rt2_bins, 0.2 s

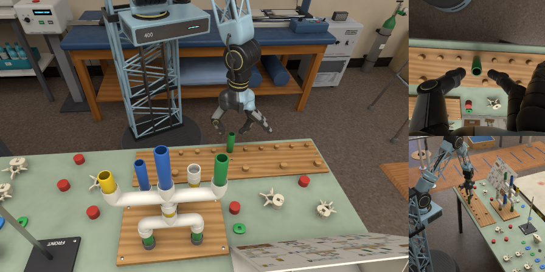R 641 61 840, 1 0 -100, 39 92 0, 48, tips 0 -37 176, 30 123 158, 0 34 178, -30 125 157. Base. Camera 1156 -356 1421, -63 37 -69, 49 87 2

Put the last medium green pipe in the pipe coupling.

0 128 128 118 128 128 128 191 128 130 128 128 128 128 128 126 128 128 128 128 128 128 128
